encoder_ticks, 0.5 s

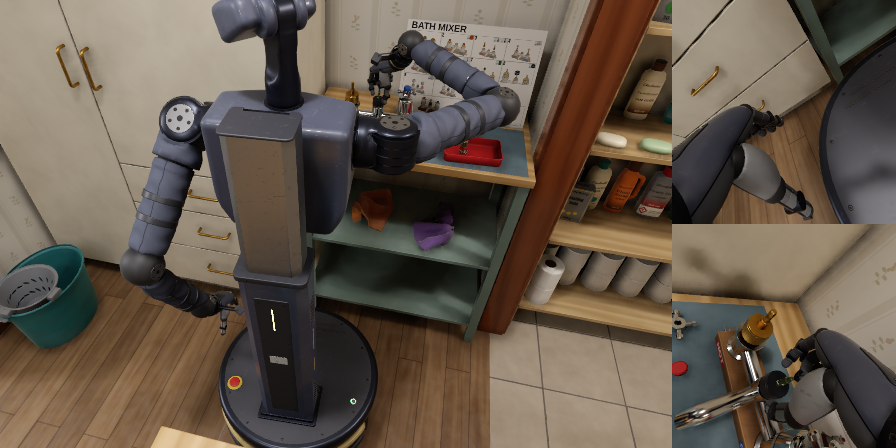R joints 87 51 -78 103 83 -64 13, 565 -163 979, 0 0 -100, 76 65 0, 30, tips 15 16 124, 15 78 125, 6 43 75, -10 40 66, -21 39 60. L joints -46 14 -13 74 52 15 -36, 68 242 409, 0 0 -100, -100 0 0, 96, tips 15 12 123, 21 -106 124, 4 -106 125, -13 -107 122, -28 -104 102. Torso joints 626. Base. Camera -770 -228 1673, 72 10 -68, 16 -99 1
3036,2631,1166,3225,2990,1322,2191,30,15,16,124,15,78,125,6,43,75,-10,40,66,-21,39,60,1522,2202,1898,2892,2640,2215,1636,96,15,12,123,21,-106,124,4,-106,125,-13,-107,122,-28,-104,102,626,0,0,2048

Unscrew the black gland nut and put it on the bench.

3023,2633,1162,3229,2977,1334,2194,24,15,22,124,15,73,125,6,44,75,-10,40,66,-21,39,60,1522,2202,1898,2892,2640,2215,1637,96,15,12,123,21,-106,124,4,-106,125,-13,-107,122,-28,-104,102,627,0,0,2048
